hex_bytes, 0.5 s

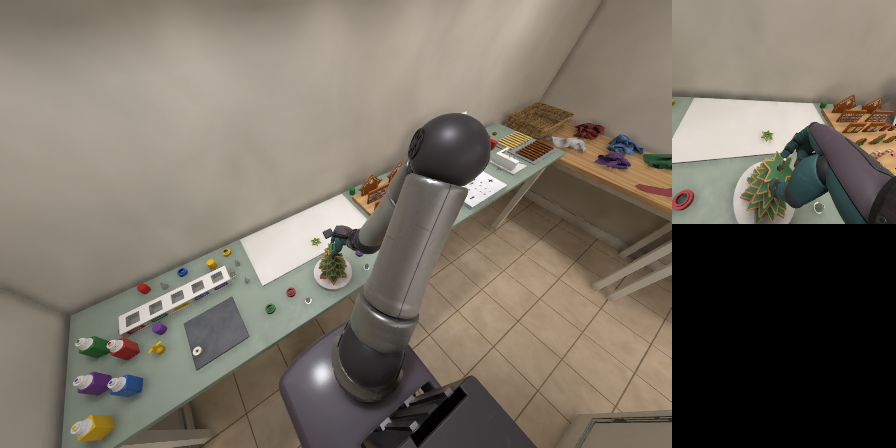R -11 696 489, -37 93 -3, -6 0 100, 20, tips 15 22 124, 15 70 125, 7 44 67, -10 41 59, -22 40 54. Base. Camera 889, 0 76 65, 100 0 0

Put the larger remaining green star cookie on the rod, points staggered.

7FB801815800800800F16800800800800800800800800800800800800800800800800800800
